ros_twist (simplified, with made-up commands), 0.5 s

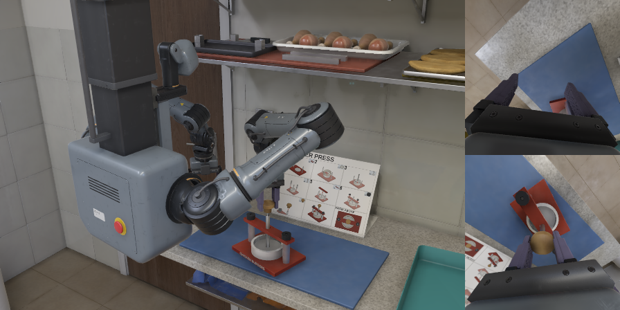R 420 -128 202, 0 0 -100, -86 50 0, 42. L 419 159 172, 0 0 -100, 79 -61 0, 94. Base. Camera -685 -994 951, 68 63 -38, 67 -74 -3

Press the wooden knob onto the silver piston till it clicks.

right_twist: {linear: {x: 0.000, y: 0.000, z: -0.042}, angular: {x: 0.00, y: 0.00, z: 0.00}}
right_gripper: {position: 0.032}
left_twist: {linear: {x: 0.000, y: 0.000, z: 0.000}, angular: {x: 0.00, y: 0.00, z: 0.00}}
left_gripper: {position: 0.094}
cmd_vel: {linear: {x: 0.000, y: 0.000}, angular: {z: 0.000}}
